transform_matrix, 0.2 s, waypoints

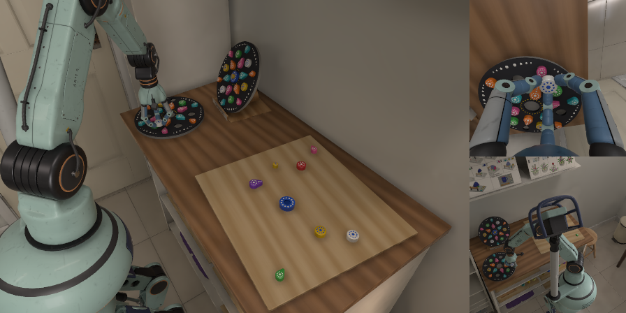R 309 348 62, 0 -1 -100, -71 70 -1, 23, tips 0 -19 145, 18 10 145, -17 10 145. Base. Camera 66 -633 721, 37 66 -66, 85 -52 -5
matrix: -0.705 -0.709 0.000 0.309 -0.709 0.705 -0.010 0.348 0.007 -0.007 -1.000 0.062; gripper: 0.023; thumb: 0.000 -0.019 0.145; index: 0.018 0.010 0.145; middle: -0.017 0.010 0.145
base: 0.000 0.000 0.000

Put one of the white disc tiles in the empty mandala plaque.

matrix: -0.641 -0.767 -0.004 0.307 -0.767 0.641 -0.001 0.415 0.003 0.003 -1.000 0.061; gripper: 0.008; thumb: 0.000 0.005 0.131; index: -0.012 -0.008 0.123; middle: 0.013 -0.008 0.123
